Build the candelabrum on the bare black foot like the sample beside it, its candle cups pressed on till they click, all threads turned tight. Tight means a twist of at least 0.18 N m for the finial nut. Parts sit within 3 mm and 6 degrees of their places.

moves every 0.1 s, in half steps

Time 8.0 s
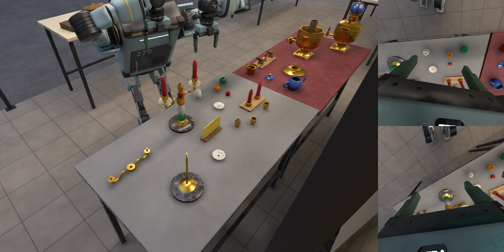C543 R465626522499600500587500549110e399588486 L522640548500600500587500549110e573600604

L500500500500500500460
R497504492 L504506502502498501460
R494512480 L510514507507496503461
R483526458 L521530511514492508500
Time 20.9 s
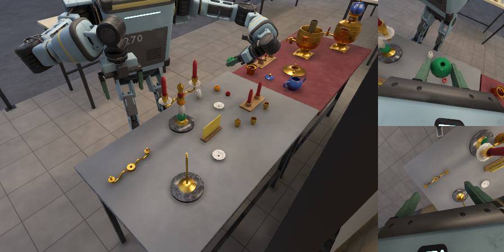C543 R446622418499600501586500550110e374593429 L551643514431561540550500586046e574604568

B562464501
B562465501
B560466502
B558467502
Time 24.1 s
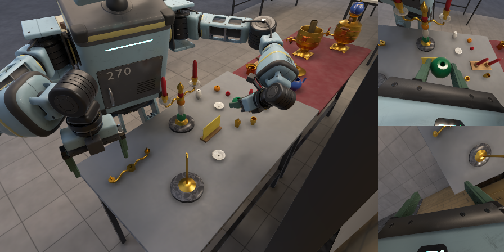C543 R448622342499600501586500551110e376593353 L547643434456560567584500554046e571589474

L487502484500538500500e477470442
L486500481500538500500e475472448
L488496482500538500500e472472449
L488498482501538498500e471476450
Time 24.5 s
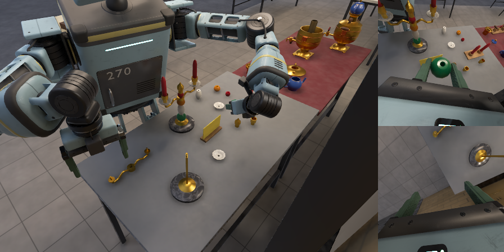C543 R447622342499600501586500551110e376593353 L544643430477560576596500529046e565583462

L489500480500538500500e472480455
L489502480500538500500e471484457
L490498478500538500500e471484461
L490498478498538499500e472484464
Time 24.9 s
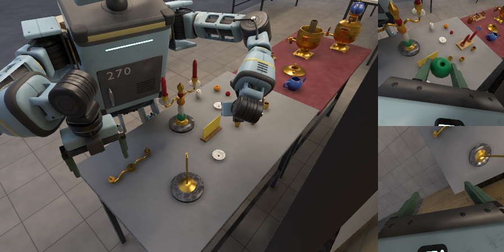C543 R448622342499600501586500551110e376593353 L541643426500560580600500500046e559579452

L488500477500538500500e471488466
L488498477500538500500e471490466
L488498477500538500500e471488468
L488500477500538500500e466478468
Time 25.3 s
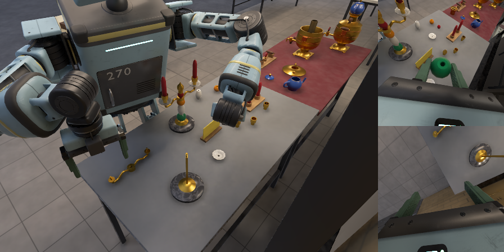C543 R447622342499600501586500551110e376593353 L539643421522560577596500472046e553577445

L489498476500538500500e462472468
L489500476500538500500
L489500476500538500500
L489500476500538500500
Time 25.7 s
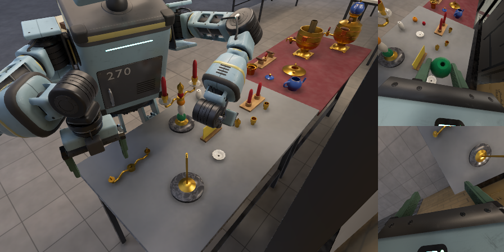C543 R447622342499600501586500551110e376593353 L536643416543560567584500446046e546573439

L488498473500538500500
L486498472500538500500
L485500474500538500500e473488482
L485500474500538500500
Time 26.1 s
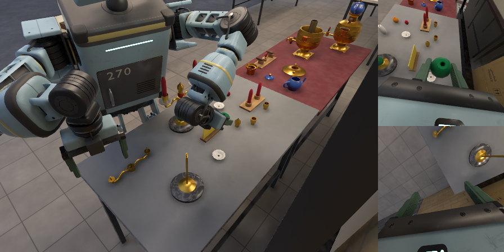C543 R447622342499600501586500551110e376593353 L533643410560560552566500425046e541571436

L486500472500538500500
L486500472500538500500
L486498472500538500500
L486498472500538500500
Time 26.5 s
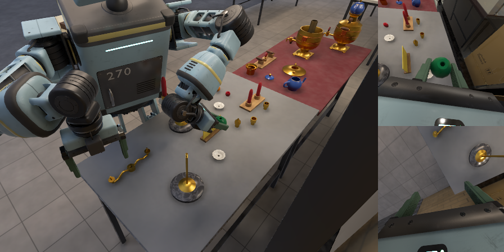C543 R447622342499600501586500551110e376593353 L530643404572560533542500409046e537569434

L484500471500538500500
L482500470500538500500
L482500470500538500500e483484495
L482500472500538500500
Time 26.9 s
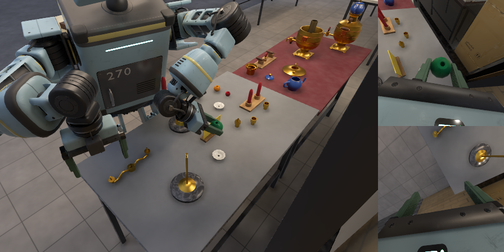C543 R448622342499600501586500551110e376593353 L527643398579560511514500401046e533567432

L482498472500538500500
L482500470500538500500
L482500470500538500500
L480500472500538500500
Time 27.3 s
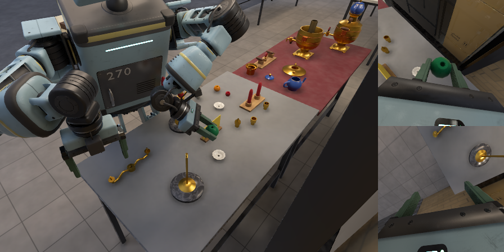C543 R448622342499600501586500551110e376593353 L523643392579560489486500401046e532565432

L480498472500538500500
L480498472500538500500e505498504
L480500472500538500500
L477502473500538500500
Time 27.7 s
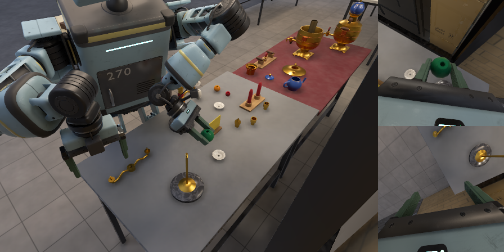C543 R448622342499600501586500551110e376593353 L518643386573560467458500409046e532564433

L477498473500538500500
L477498473500538500500
L477500473500538500500
L477500473500538500500
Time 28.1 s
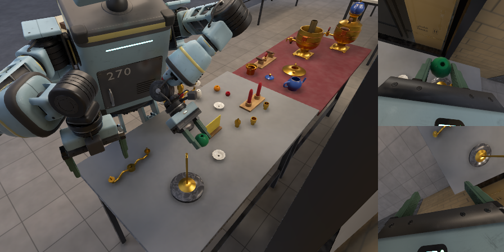C543 R447622342499600501586500551110e376593353 L513643380560560448434500424046e533562435

L477500473500538500500
L474500474500538500500
L474500474500538500500e510492511
L474498475500538500500e512488512
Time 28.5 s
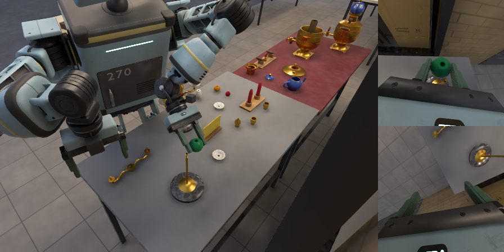C543 R447623342499600501586500551110e376593353 L507644374543560433416500446046e536560437

L475498476500538500500e515490515
L475496476500538500500e520494515
Re499500502 L476502479500536500500e526510516
L483502484500526500500e525512513
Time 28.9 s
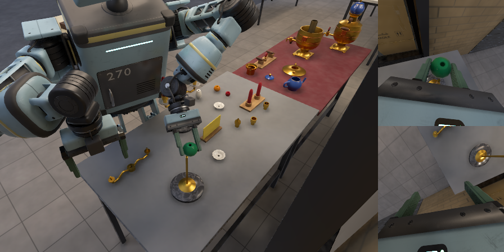C543 R447622342499600501586500551110e376593353 L502643369524560424405500470046e540560440

L490500489499516502500
L493500495499508502500
hold
hold
hold
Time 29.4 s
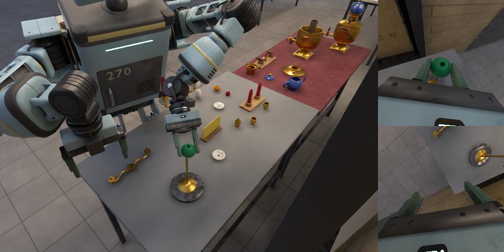C543 R447622342499600501586500551110e376593353 L501643368520560423403500475046e542561441

hold
L497506512
L491514525
L490520528
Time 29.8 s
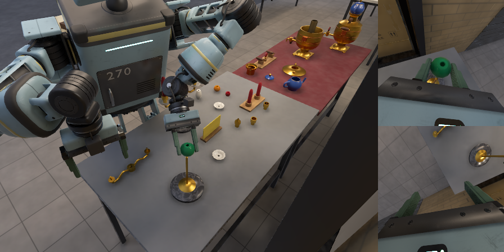C543 R447622342499600501586500551110e376593353 L500645372520560423403500475046e542562441

L491522525e511528496
L495522515e516536498
L499524506e514536497
L500536500e505540489
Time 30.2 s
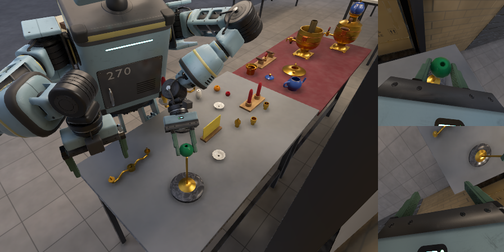C543 R448622342499600501586500551110e376593353 L499650374520560422403500475046e544568440

L500556500e511562490
L500570500e517588492
L498580499498502499500e520604500
L497592501500502500500e513606501
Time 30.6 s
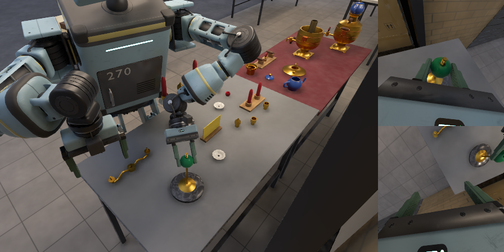C543 R448622343499600501586500551110e376593353 L499666374520560422403500475046e547586438

L497586501e508600508
L497590503e502596510
L497588501e500596515
L497576501e496578514
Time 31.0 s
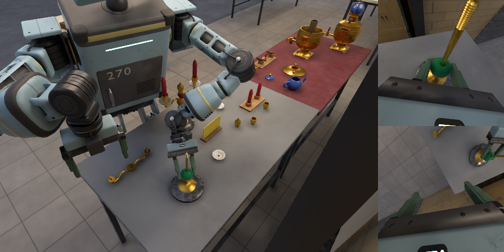C543 R448622342499600501586500551110e376593353 L500685374520560423403500475046e548606441

L498564504
L497542501
L497524501
hold
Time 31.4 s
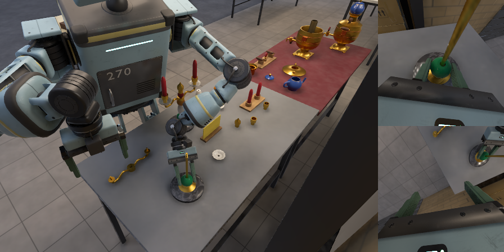C543 R447622342499600501586500551110e376593353 L500692374520560422403499475046e547615442

hold
hold
hold
L499506502502502501521
hold
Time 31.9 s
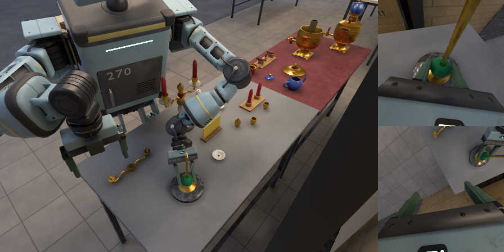C543 R447622342499600501586500551110e376593353 L499693374519560422403499475050e547615442

L500504500500500500500
hold
L499496502
L497484507
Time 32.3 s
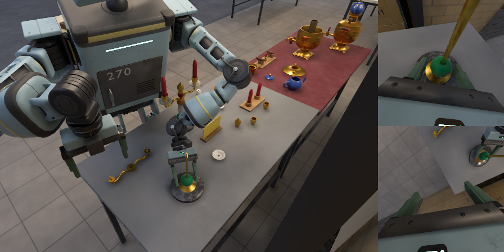C543 R447622342499600501586500551110e376593353 L499693374519560422403499475067e547615442

L497468516500498500489
L501456529500494500500
L507450540500488500500
L515462546503478499500
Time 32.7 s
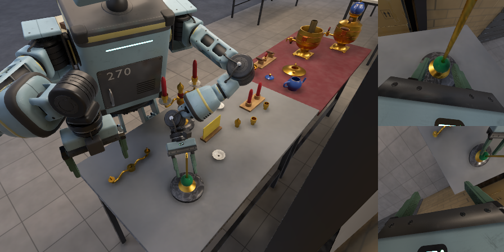C543 R447622342499600501586500551110e376593353 L499685380523560423404499471056e550611443

L523478547503468499500
L527486549502462501500e498512504
L530490552502460501500e498514506
L531490555502460501500e500518509
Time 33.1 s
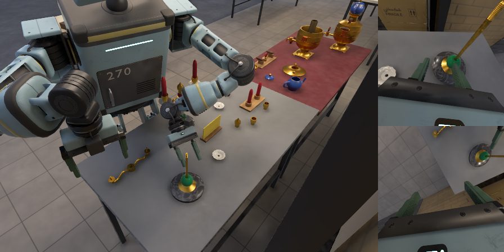C543 R447622342499600501586500551110e376593353 L505681391541561433415500447056e550613445

L531492555502460501500
L529492554502460501500
L529488554501462503500
L529490554501462503500
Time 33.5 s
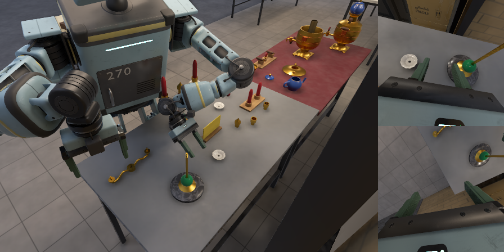C543 R447622342499600501586500551110e376593353 L512678403558563448434499425056e551618448

L528490556502462501500e502512510
L526492555502460501500e497472481
L527490553501460503500e494440465
L529488554501460503500e496438470
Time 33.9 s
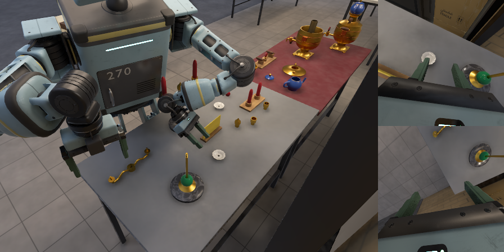C543 R447622342499600501586500551110e376593353 L518676415569565467457499410056e551613446

L528488556501460503500e498452484
L525490557501460503500e502464494
L525490557501462503500e507472503
L524492556501462503500e515480511
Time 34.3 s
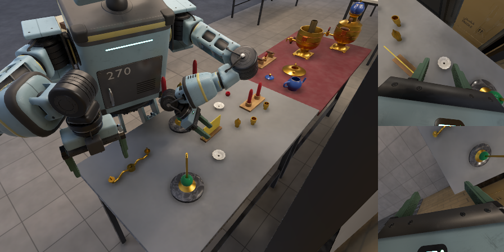C543 R447622342499600501586500551110e376593353 L524674427574566488485499401056e552605444

L524490556501460503500e516478513
L524490556501460503500e515468511
L524492556501460503500e515460511
L524494556501462503500e514456513
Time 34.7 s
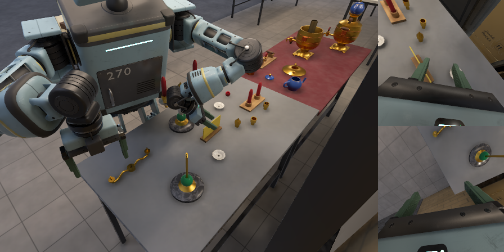C543 R447622342499600501586500551110e376593353 L529672439573567510514499401056e555599447

L524494554499462502500e520466524
L524496554499460502500e531486540
L524498554500460504500e536498553
L525498552500462504500e536498557
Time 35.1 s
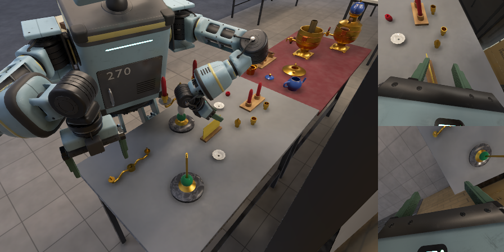C543 R447622342499600501586500551110e376593353 L534671450566569530542500409056e561594455

L523498552499462502500
L523500552499462502500
L524502550497462501500
L527504549497462501500
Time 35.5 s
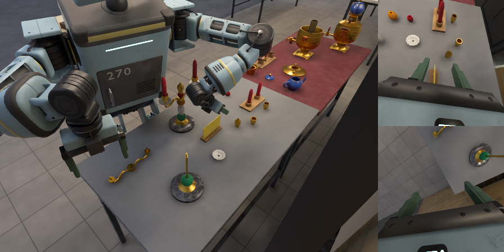C543 R447622342499600501586500551110e376593353 L540671461554570546566500425056e569594468

L527504549499462502500
L525504548499462502500
L525506548497462501500
L527508549497460501500
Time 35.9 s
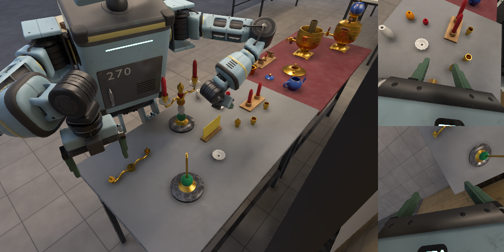C543 R447622342499600501586500551110e376593353 L545672472538572559584500446056e574594485

L528508547497462501500
L527508544497462501500
L527508544498462499500
L527508544498462499500
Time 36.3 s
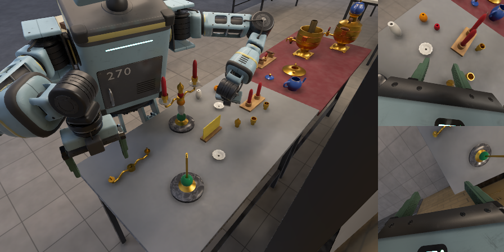C543 R447622342499600501586500551110e376593353 L551674481519573566596499473056e575594502

L525510543497462501500
L523510543497462501500e489512576
L521508542498462499500e486512572
L516508539498462499500
